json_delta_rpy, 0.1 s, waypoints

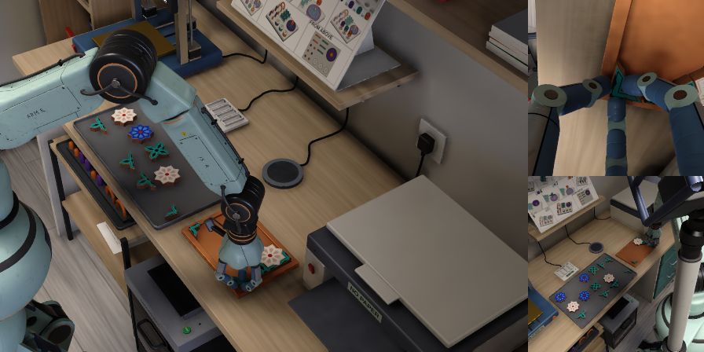R 374 -349 29, -1 2 -100, 96 -26 -1, 11, tips 0 -13 146, 13 8 146, -11 7 146. Base. Camera -240 -1265 1372, 43 59 -68, 82 -57 3

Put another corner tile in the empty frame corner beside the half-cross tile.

{"arm": {"position": {"x": 0.5, "y": 0.5, "z": 0.0}, "rotation": {"roll": -0.3, "pitch": -0.1, "yaw": 0.3}, "grip": 0.00, "thumb": {"thumb_x": 0.0, "thumb_y": 1.5, "thumb_z": -1.0}, "index": {"index_x": -2.1, "index_y": -1.2, "index_z": -1.2}, "middle": {"middle_x": 1.9, "middle_y": -1.7, "middle_z": -1.2}}, "base": {"forward": -0.8, "left": 1.0, "turn_left": 0.0}}
